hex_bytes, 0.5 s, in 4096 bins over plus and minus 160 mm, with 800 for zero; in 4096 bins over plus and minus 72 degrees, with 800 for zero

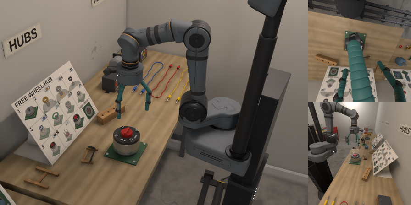R -51 774 1122, 0 100 0, 53 0 -85, 128. Base. Camera 1013, 4 55 84, 100 -7 0

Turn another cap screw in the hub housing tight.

done
